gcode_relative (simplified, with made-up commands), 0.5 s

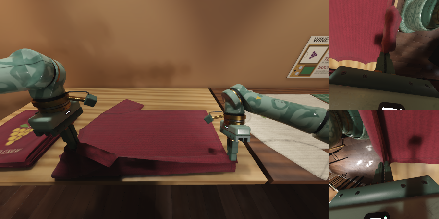R 477 -240 67, -48 0 -88, 88 0 -48, 4. L 455 274 164, -10 0 -99, -99 0 10, 3. Base. Head 0 36. Camera 211 0 461, 81 0 -58, 0 -100 0

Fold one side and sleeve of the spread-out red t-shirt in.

T1 G91 G1 X22.5 Y-0.6 Z-10.5 A0.0 B6.9 C0.4 S0.0
T2 G91 G1 X68.4 Y0.7 Z-32.1 A0.0 B0.9 C0.0 S0.2
